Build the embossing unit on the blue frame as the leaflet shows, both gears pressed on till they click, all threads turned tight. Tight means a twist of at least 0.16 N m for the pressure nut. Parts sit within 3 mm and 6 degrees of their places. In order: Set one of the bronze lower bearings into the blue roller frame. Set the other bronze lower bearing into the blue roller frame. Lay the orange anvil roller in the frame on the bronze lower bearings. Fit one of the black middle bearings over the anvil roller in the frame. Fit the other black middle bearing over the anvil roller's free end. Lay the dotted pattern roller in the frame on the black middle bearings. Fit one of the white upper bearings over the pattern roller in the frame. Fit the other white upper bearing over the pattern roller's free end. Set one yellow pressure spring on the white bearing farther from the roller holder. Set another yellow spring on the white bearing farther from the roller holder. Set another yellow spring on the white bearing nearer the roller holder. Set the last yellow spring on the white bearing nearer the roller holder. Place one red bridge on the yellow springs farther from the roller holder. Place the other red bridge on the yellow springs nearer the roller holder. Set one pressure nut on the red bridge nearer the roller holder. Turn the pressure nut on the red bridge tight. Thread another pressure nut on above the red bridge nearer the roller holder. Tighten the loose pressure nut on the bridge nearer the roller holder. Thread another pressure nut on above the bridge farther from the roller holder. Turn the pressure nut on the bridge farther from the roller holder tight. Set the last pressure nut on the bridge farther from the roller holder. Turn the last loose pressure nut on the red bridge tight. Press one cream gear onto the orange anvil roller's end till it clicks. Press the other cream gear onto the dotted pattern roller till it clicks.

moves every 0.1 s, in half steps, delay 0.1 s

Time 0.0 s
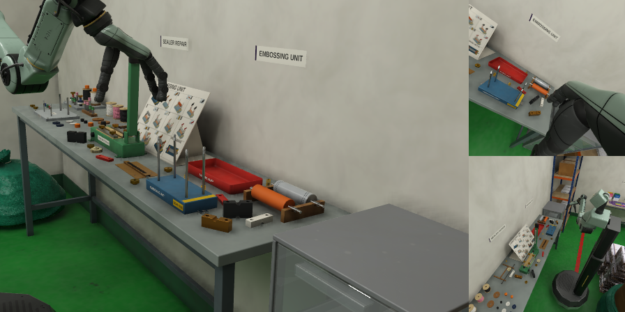C515 R439547545500600500590500544115t519487648i527625649m505626650r484626645e366540577

hold
Rm500498500
Ri497500500m500477498r500488501
Ri495500500m501448482r500451492
Ri493500499m502436455r502430465
Rm502453450r503440438
Rm502480464r504472445
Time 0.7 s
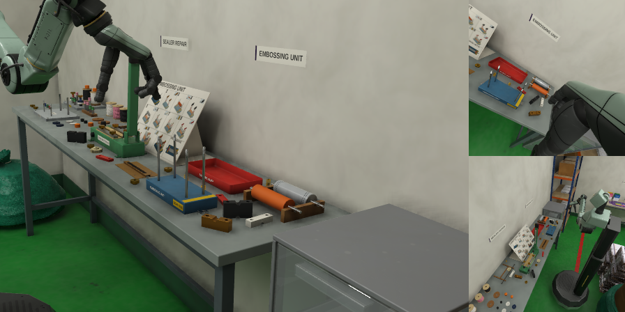C515 R439547545500600500590500544087t519487648i521622649m506563619r484563624e366540577

hold
Rm500498492r500500491
Ri500501500m500499494r500500497
R509508519t500503501i500497500m500500496
R520522548499500502500t500507501i500494500
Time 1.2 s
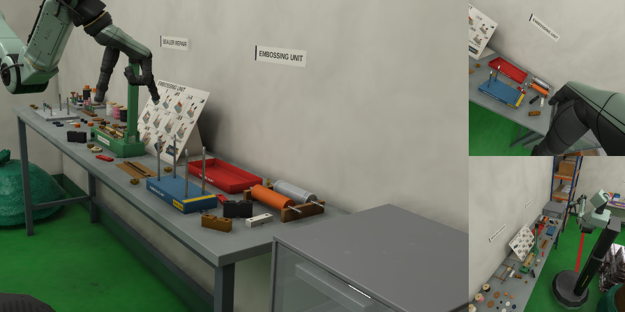C515 R439547545500600500590500544081t520487647i520621650m508552590r487548580e366540577

R532536577500498504500t500510501i500491500
R538544598499498506500t500511500i500490500
R537546606t500510500i500490500
R530546610498500504500t500510500i500489500
R523546611498500504500t500511500i500495500
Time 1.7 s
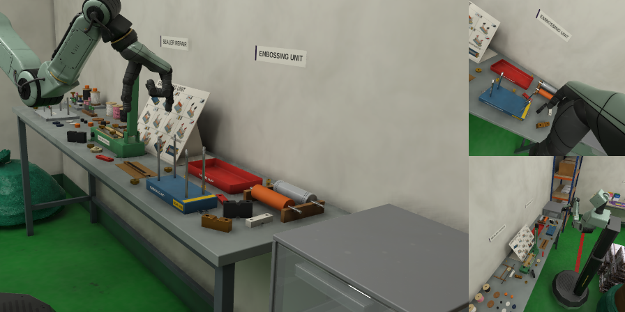C515 R448558569496600499589504545058t520502649i520606650m508553590r487548580e370551590

R518544613500498504500t500510500i500495500
R513544615t500504500i500495500m500500499
R507542614499498502500t500515499i501480498m500500497r500500497
R499540616498500504500t500501500i500499500m500499500r499500500
R492540617t500501500i500503500m500500501r500500501
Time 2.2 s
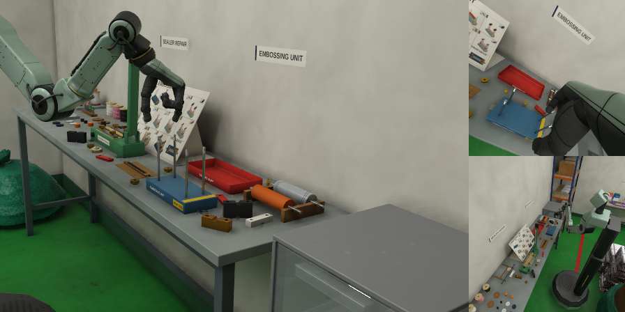C515 R451570601493600498589507545034t520518649i520589649m508553588r487548578e371564610

R486540616499498502500t500492500i499512500
R481538614t500492500i500510500
R472534612t500490500i500511500
R464534611t500489500i500511500
R458532610t500490500i500509500
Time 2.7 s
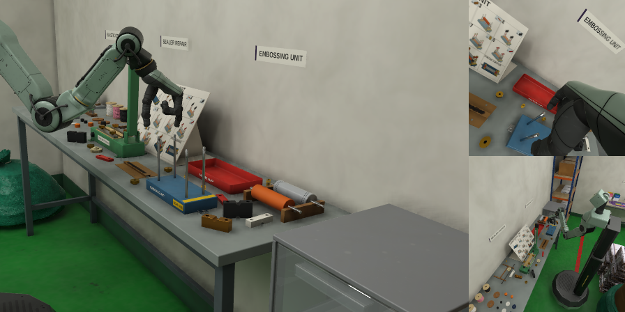C515 R446581633492600496589509546054t520507649i520606650m508553590r487548580e364576629

R452530610
R445528605500500500500
R438526602
R431524598500498500500
R424520593501498498500
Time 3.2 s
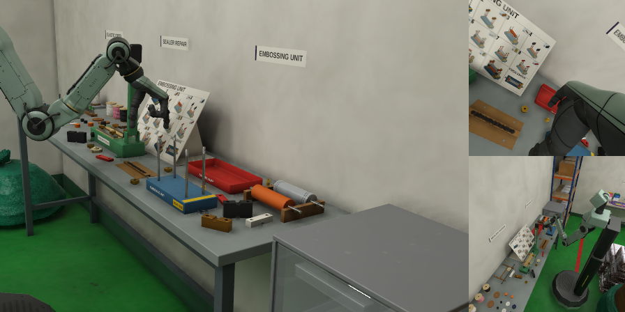C515 R430589662492600496589509545066t520499649i520613650m508553590r487548580e349587644

R416518586
R410516581503500499500
R404512574505498498500
R399508567505498498500
R399504565505498498500
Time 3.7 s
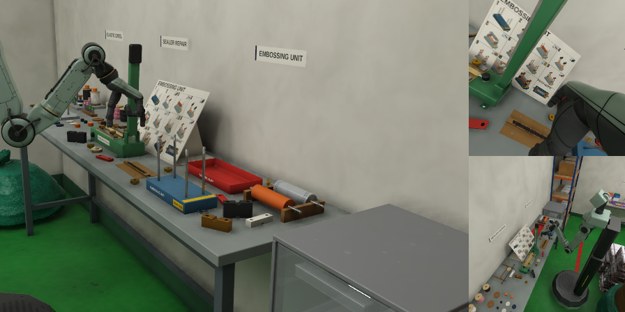C515 R405593685496600497588505546066t520499649i520614650m508553590r487548580e328595651

R405500567505496498500
R414498576505492498500
R426498590504488500500
R431498597504486502500
R429496598506484501500
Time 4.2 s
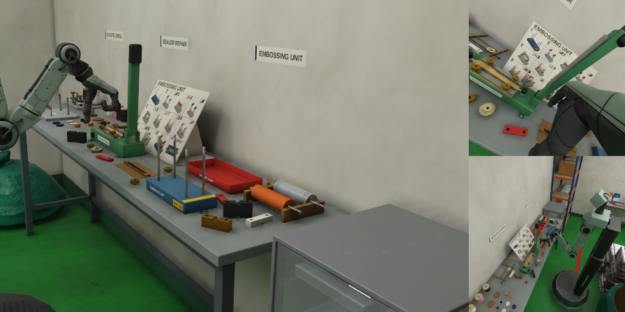C515 R381593707499600501585501552066t520499649i520614650m508553590r487548580e312598651

R433498597506486501500
R442502597506488501500
R466512601504492502500
R496524608503496503500
R512528617
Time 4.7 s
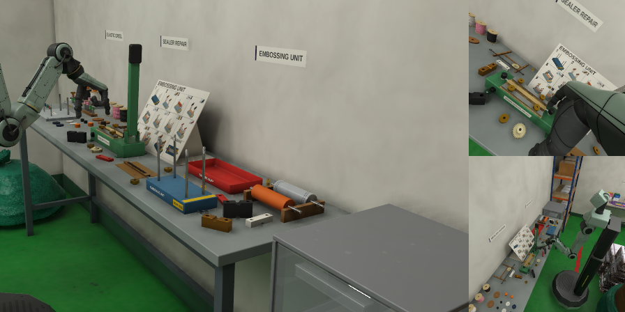C515 R367594734498600504580499561066t520498649i520613650m508553590r487548580e311597657

R515530620
R510530620
R504530620501498498500
R495528620
R488526621503498499500
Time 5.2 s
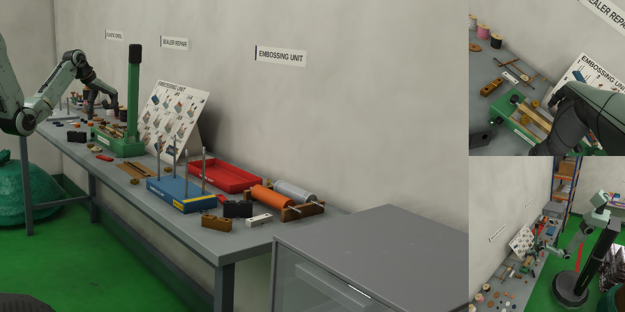C515 R368603767498600503579500562066t520499649i520614650m508553590r487548580e318592675

R478524619503496499500
R470522618502496496500
R463524615502494496500
R455526611501494498500
R456530596499494497500
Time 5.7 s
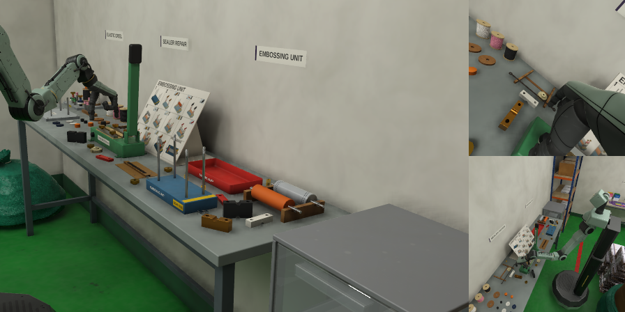C515 R359610799499600502576499565066t520499649i520614650m508553590r487548580e318583695

R460532576496496498500
R473524547498498499500
R491510520
hold
hold
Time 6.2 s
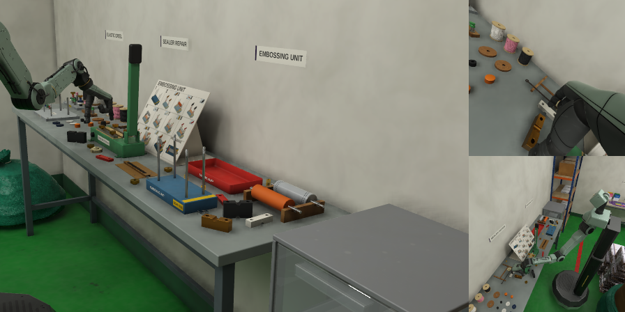C515 R351616813500600500575500567066t520499649i520614650m508553590r487548580e315576707

hold
hold
R503516499
R505532498
R503540497
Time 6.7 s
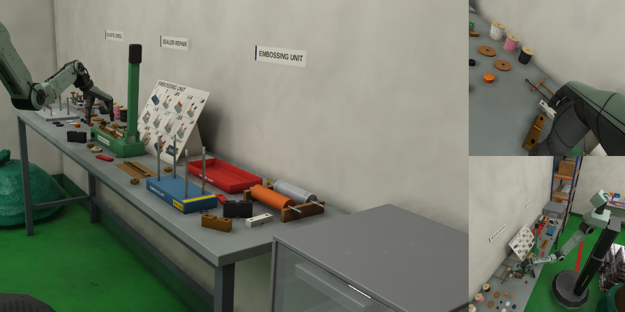C515 R352618813500600500575500567066t520499649i520614650m508553590r487548580e315576706

R503538499
R501534498
R501526498
R499514497500500500500
hold
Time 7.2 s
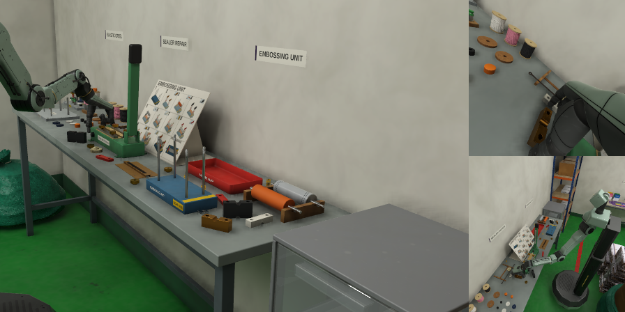C515 R353627812500600500575500567066t520499649i520614650m508553590r487548580e315577705

R500500500
Rt500504500i500496500
Rt500505500i500494500
Rt500505500
Rt500505500i500494500
Rt500505500i500494500
